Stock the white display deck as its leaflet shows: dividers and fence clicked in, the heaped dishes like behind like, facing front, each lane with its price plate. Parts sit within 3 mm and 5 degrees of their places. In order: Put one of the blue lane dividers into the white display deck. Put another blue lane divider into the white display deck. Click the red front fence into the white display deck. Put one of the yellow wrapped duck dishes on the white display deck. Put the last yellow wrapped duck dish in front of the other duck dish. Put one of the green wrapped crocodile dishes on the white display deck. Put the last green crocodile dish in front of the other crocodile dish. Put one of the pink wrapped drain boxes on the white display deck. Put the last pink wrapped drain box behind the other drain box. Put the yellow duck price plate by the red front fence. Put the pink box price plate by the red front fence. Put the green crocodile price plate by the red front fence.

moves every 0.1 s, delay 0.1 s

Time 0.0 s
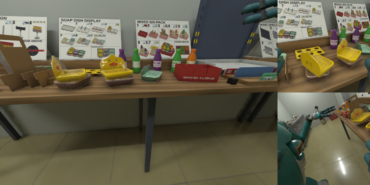C526 R560477295402515487495542591126t500425646i512574647m488574647e625513244 L415492300532510594594505467126t500575645i512426647m488426647e390530185 E481526

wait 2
B501498499
B502495499
B502492498
B502490498
B503488497
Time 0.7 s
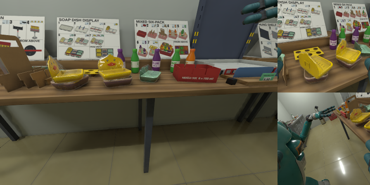C526 R560477295402515487495542591126t500425646i512574647m488574647e625513244 L415492300532510594594505467126t500575645i512426647m488426647e390530185 E481526

B504485497
B505483496
B506481495
B507479495
B507477494
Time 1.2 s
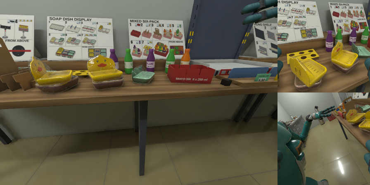C526 R560477295402515487495541591126t500425646i512574647m488574647e626513244 L415492300532510594594505467126t500575645i512426647m488426647e391530185 E481526

B507475494
B507473494
B508471493
B509469492
B509468492
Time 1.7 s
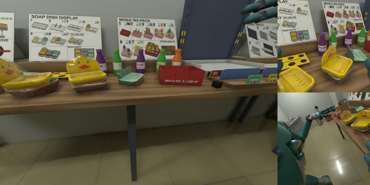C526 R560477295402515487495541591126t500425646i512574647m488574647e626513244 L415492300532510594594505467126t500575645i512426647m488426647e391530185 E481526

B510466492
B510465492
B510464492
B510463491
B511462491
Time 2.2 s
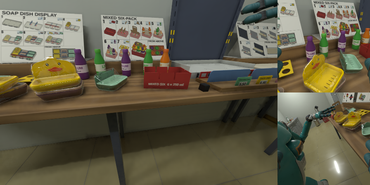C526 R560477295402515487495542591126t500425646i512574647m488574647e626513244 L415492300532510594594505467126t500575645i512426647m488426647e391530185 E481526

B511461491
B511461490
B511460490
B512460490
B512460491
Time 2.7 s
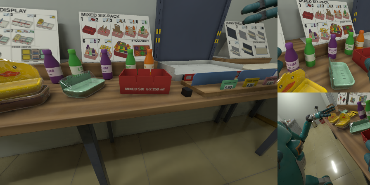C526 R560477295402515487495541591126t500425646i512574647m488574647e625513244 L415492300532510594594505467126t500575645i512426647m488426647e390530185 E481526

B511460490
B511460490
B511460490
B511460491
B511461491
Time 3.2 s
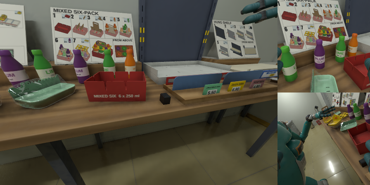C526 R560477295402515487495542591126t500425646i512574647m488574647e625513244 L415492300532510594594505467126t500575645i512426647m488426647e391530185 E481526

B511462491
B511463491
B510464491
B510465492
B510466492
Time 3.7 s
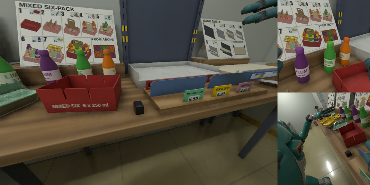C526 R560477295402515487495542591126t500425646i512574647m488574647e625513244 L415492300532510594594505467126t500575645i512426647m488426647e390530185 E481526

B509468492
B508470492
B508471493
B508473494
B508474494
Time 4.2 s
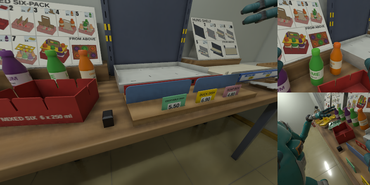C526 R560477295402515487495542591126t500425646i512574647m488574647e625513244 L415492300532510594594505467126t500575645i512426647m488426647e390530185 E481526

B507476494
B506479495
B505481496
B505483496
B504485496
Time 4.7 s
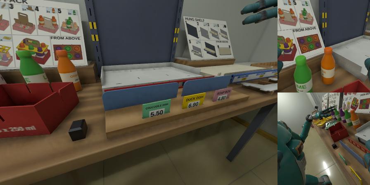C526 R560477295402515487495542591126t500425646i512574647m488574647e625513244 L415492300532510594594505467126t500575645i512426647m488426647e390530185 E481526

B504488497
B503490498
B502492498
B501495499
B501497499
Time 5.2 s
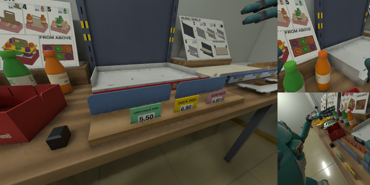C526 R560477295402515487495542591126t500425646i512574647m488574647e625513244 L415492300532510594594505467126t500575645i512426647m488426647e390530185 E481526

hold
hold
hold
hold
R500499506502503496500 L506500502498502501500t500492500i500509500m500509500
R500498514504505492500 L513500504496504502500t500488500i500512500m500512500
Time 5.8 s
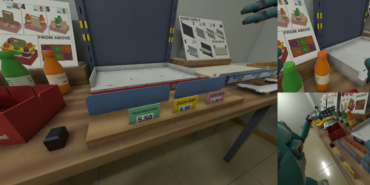C526 R560477296402516488495541591126t500425646i512574647m488574647e626513245 L415493300532511594594505467126t500575645i512426647m488426647e390530186 E481526

R500497520505507488500 L519499505494506503500t500489500i500511500m500511500
R500497523505509486500 L523500506492507504500t500491500i500511500m500511500
R499497524505510485500 L526500506492508505500t500493500i500511500m500511500
R499497524505510484500 L528500506492509505500t500494500i500511500m500511500
R499497524505510484500 L529499505492509506500t500494500i500511500m500511500
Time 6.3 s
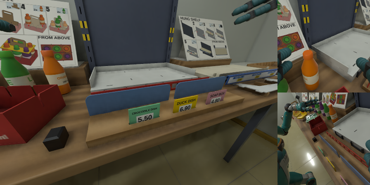C526 R560476308408540505518531593126t500425646i512574647m488574647e631500252 L427493303542525587589507455096t500559646i512445647m488445647e382524199 E481526

R499497525504510484500 L529499504492509506500t500494500i500511500m500511500
R499497524503510484500 L531500503492509506500t500493500i500511500m500511500
R499497524503510484500e505463513 L532500502492509506500t500492500i500511500m500511500
R499497525503510484500e504461512 L534499500492509507500t500491500i500512500m500512500e498485539
R499497525502510484500 L534499498493509507500t500491500i500512500m500512500e501485541
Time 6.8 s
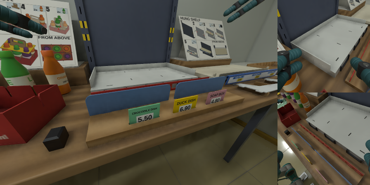C526 R560475321427564523542516589126t500425646i512574647m488574647e634481259 L444493305552542574579508440071t500549646i512461647m488461647e378515218 E481526

R499497524501510484500 L536500497493509507500t500491500i500512500m500512500e503484541
R499497523501509484500 L536500496493508507500t500491500i500513500m500513500e507483542
R499497519501507487500 L536499495494508507500t500489500i500506500m500506500e511483542
R499499513500506491500 L537500494494509507500t500488500i500506500m500506500e514485541
R500499507 L536501493494509507500t500487500
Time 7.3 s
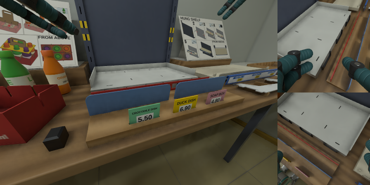C526 R560474333451581533558501582126t500425646i512574647m488574647e632462266 L464493302556558560568510427041t500535646i512476647m488476647e383506240 E481526

L535504493494508508500t500496499i500504499m500504499
L531508493494508508500t500486495i500512496m500512496
L527511494494509508500t500496499i500502499m500502499
L523515495495509509500t500487497i500508498m500508498
L519518496496509509500t500501502i500494502m500494502
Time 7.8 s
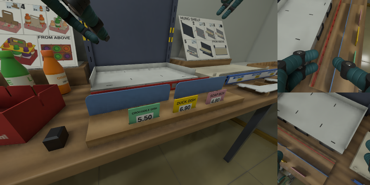C526 R560474335454582534559500581126t500425646i512574647m488574647e632461267 L481498298554572543553511416019t500521644i512484645m488484645e392499257 E481526

L515522497496509508500
L510526498496508508500t500505502
L505528499497505505500
L502527500499502502500i500499500m500499500
L500523500
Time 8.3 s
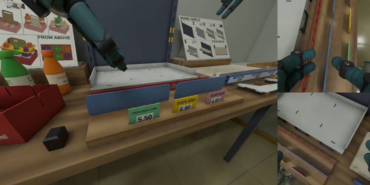C526 R560474335453582534559500581126t500425646i512574647m488574647e632461267 L487511297549581532540511409025t500522645i512479647m488479647e396502258 E481526

L500516500
L500508500
L500503500
hold
hold
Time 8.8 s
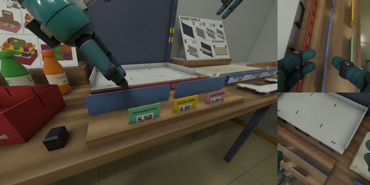C526 R560474335453582534559500581126t500425646i512574647m488574647e632461267 L487517297549581532540511409025t500522645i512479647m488479647e396505256 E481526

L505509501e506508499
L509518503500500501500
L511520503
L511518503
L510516504
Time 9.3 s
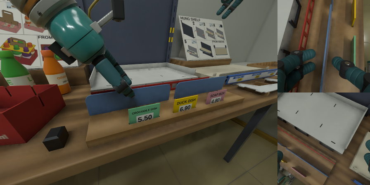C526 R560474335453582534559500581126t500425646i512574647m488574647e632461267 L491525298548582532540512409025t500522645i512479647m488479647e400509256 E481526

L509514503
L505508502
hold
L500500500
hold
Lt500496500i500504500m500504500
Lt500495500i500505500m500505500
hold
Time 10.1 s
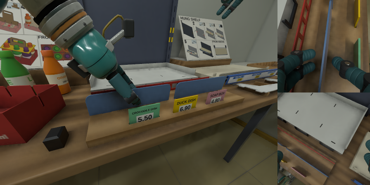C526 R560474335453582534559500581126t500425646i512574647m488574647e632461267 L494529299548581532540512409022t500520645i512480647m488480647e401511256 E481526

Lt500495500i500505500m500505500
Lt500495500i500505500m500505500
Lt500495500i500505500m500505500
Lt500495500i500505500m500505500
Lt500495500i500505500m500505500
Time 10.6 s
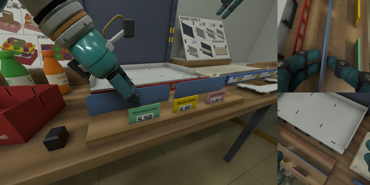C526 R560474335453582534559500581126t500425646i512574647m488574647e632461267 L494529299548581532540512409008t500513645i512488647m488488647e401511256 E481526

Lt500495500i500505500m500505500
Lt500495500i500505500m500505500
Lt500499500i500501500m500503500
Lt500487493i500510495m500510495
Lt500475484i500520489m500520489
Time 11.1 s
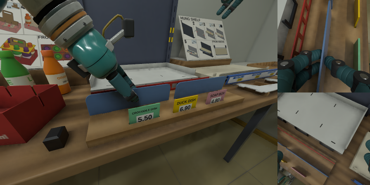C526 R560474335453582534559500581126t500425646i512574647m488574647e632461267 L494529299548581532540512409000t500509646i512491647m488492647e401511256 E481526

Lt500466475i500527483m500527483
L500498500i500526484m500526484
L500486500t500468477i500527484m500526484
L500472500t500469478
L500464503500497500500
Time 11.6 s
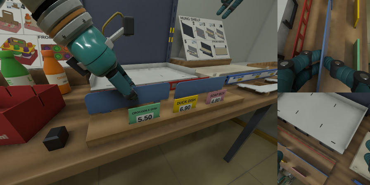C526 R560474335453582534559500581126t500425646i512574647m488574647e632461267 L493525299548581532540512409000t500506644i512493646m488493646e402508259 E481526

L499465507500492500500
L499474511500487500500
L498484515500484500500e512492512
L497492519500482500500e513496509
L496496523500481500500
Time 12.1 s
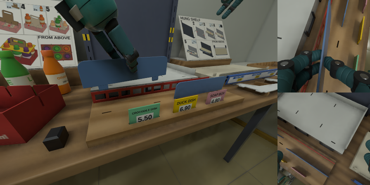C526 R560474335453582534559500581126t500425646i512574647m488574647e632461267 L492511305541581541558512420000t500506644i512493646m488493646e407501266 E481526

L495498526500481500500
L496500526500482500500
L496500527500481500500
L496499527500481500500e511489510
L495500527500481500500e508483511
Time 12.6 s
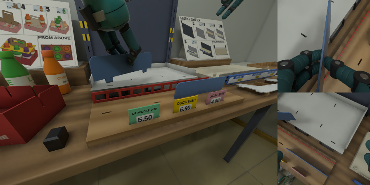C526 R560474335453582534559500581126t500425646i512574647m488574647e632461267 L490511319524582552583511445000t500506644i512493646m488493646e413498271 E481526

L496499527500482500500e510484511
L496500527500482500500e510482511
L496500527501481500500e511480511
L496499528501481500500e512477511
L496499528500482500500e515480510
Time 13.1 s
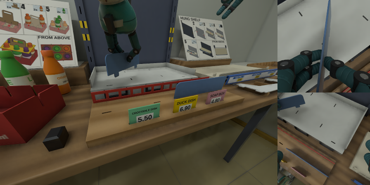C526 R560474335453582534559500581126t500425646i512574647m488574647e632461267 L487511334504582558597512477000t500506644i512493646m488493646e419487277 E481526

L496499527500482500500e518482509
L496500527500481500500e519480509
L496500528501481500500e522482508
L496500527501482499500
L496502524500483499500
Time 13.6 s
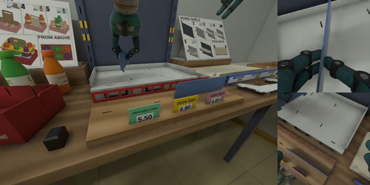C526 R560474335453582534559500581126t500425646i512574647m488574647e632461267 L484511350484582555599512512000t500506644i512493646m488493646e431477282 E481526

L497505519500484500500e525491504
L499507513500487500500e520489503
L499508508501490500500e515494502
L499512505501492500500
L500515504500494500500
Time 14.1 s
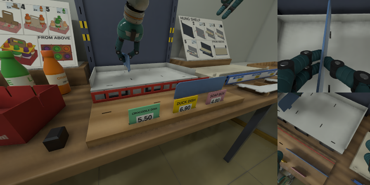C526 R560474335453582534559500581126t500425646i512574647m488574647e632461267 L482514357471582550593511536000t500506644i512493646m488493646e441475283 E481526

L500511502500497500500
hold
hold
hold
L503504504500500501500
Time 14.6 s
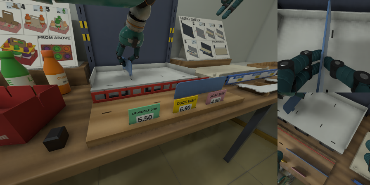C526 R560474335453582534559500581126t500425646i512574647m488574647e632461267 L482518358469582549591511540000t500506644i512493646m488493646e443476283 E481526

L505508507500500503500
L505508506
L503507503
L501507501
L500507500t500469479m500527484
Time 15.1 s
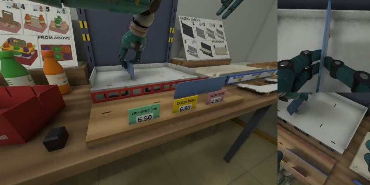C526 R560474335453582534559500581126t500425646i512574647m488574647e632461267 L484521360467581548591513540000t500506644i512493646m488493646e448477282 E481526

L500506500
L500506500
L500504500
hold
hold
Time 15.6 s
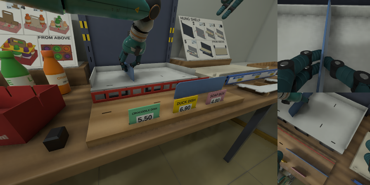C526 R560474335453582534559500581126t500425646i512574647m488574647e632461267 L484524361467581549591513540000t500506644i512493646m488493646e448478282 E481526

L500504500
L500508500
L500510499
L500512499
L500508499
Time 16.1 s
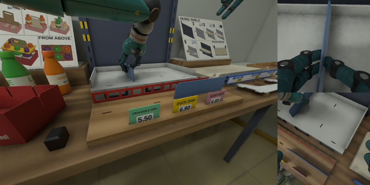C526 R560474335453582534559500581126t500425646i512574647m488574647e632462267 L484525361466580550591513540000t500506644i512493646m488493646e448479282 E481526

L500503499t500469478m500526485
L500502499
L500502499
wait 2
Lt500475484i500521489m500520489
Lt500491496i500507497m500507497
Lt500501500i500499500m500499500
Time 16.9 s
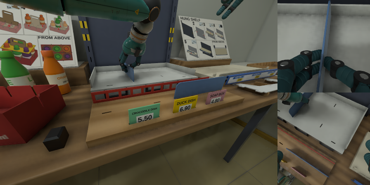C526 R560474335453582534559500581126t500425646i512574647m488574647e632461267 L484525361467581549591513540000t500507645i512492646m488492646e448478282 E481526

Lt500502500i500498500m500498500
Lt500503500i500497500m500497500
Lt500504500i500496500m500497500
Lt500512500i500490500m500490500
hold
Lt500508501
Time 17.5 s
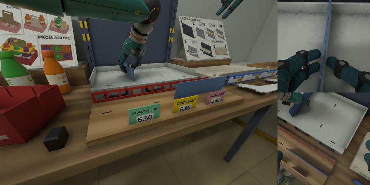C526 R560474335453582534559500581126t500425646i512574647m488574647e632461267 L484526360467581549591513540017t500518645i512483646m488484646e448478282 E481526

hold
L500498500
L501490498m500499500
L503481496
L505476493
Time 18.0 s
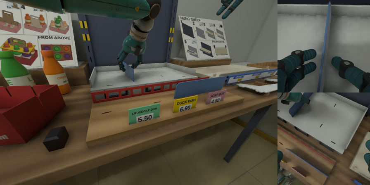C526 R560474335453582534559500581126t500425646i512574647m488574647e632461267 L485521360467581549591513540023t500521646i512480646m488480646e447476282 E481526

L507476490
L507478490
L506483491
L504490494
hold
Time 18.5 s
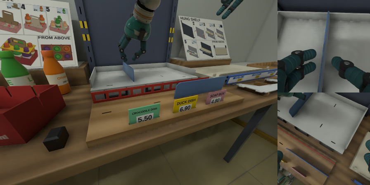C526 R560474335453582534559500581126t500425646i512574647m488574647e632461267 L488511355467581549591513540023t500521646i512480646m488480646e447471283 E481526

hold
hold
R500504499500498500500t500508500i500492500m500492500 L500486500500501500500
R500507498500496499500t500512500i500488500m500488500 L498471499500503500500
R500510497501494499500t500511500i500489500m500489500 L492462494500506499500
R500512496501493500500t500509499i500490499m500490499 L483461488500508498500
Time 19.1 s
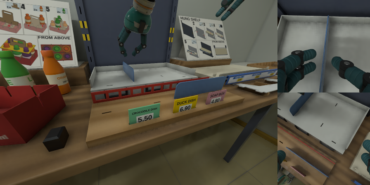C526 R560476334453582532556499583113t500434646i512564647m488564647e632463266 L487503354468581550592513537023t500521646i512480646m488480646e443466283 E481526

R499514496501491500500t500507500i500489500m500489500 L472467480500508498500e452479496
R499515495501490499500t500506500i500489500m500489500 L464477473500508499500e443482491
R500516495501490499500t500506500i500488500m500488500 L459486470500507499500e439484485
R500517495501491499500t500507500i500489500m500489500 L456493468500507499500e440491481
R500516496501491499500t500507500i500489500m500489500 L456494468499507499500
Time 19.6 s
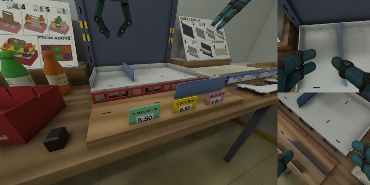C526 R560485331448582526541497591087t500445646i512548647m488548647e633468264 L470489342478581555597510523023t500521646i512480646m488480646e413458277 E481526

R500516496501490500500t500508500i500488500m500488500 L456495468499506499500
R500515496501490500500t500508500i500488500m500488500 L456494468499506499500
R500516495501490499500t500509500i500488500m500488500 L457495468499507499500
R500516495501490499500t500509500i500488500m500488500 L457494468499507498500
R500517495501490500500t500509500i500488500m500488500 L456494468499506498500
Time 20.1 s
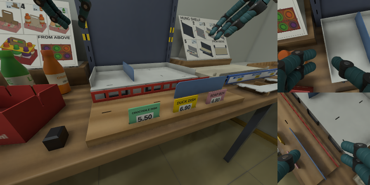C526 R559493329445582518523495597059t500456646i512532647m488532647e634472263 L447486324488581557599508510023t500521646i512480646m488480646e386458259 E481526

R500516495501490500500t500512500i500494500m500494500 L456494468499506499500
R500516495501491500500t500512500i500494500m500494500 L457494469499507499500
R500516496501491499500t500512500e500502499 L457493469499507499500
R500516496501490499500t500504499i500496499m500496499e501501498 L457493468499507499500
R500516495501490500500t500514495i500488496m500488496 L457494468499507499500
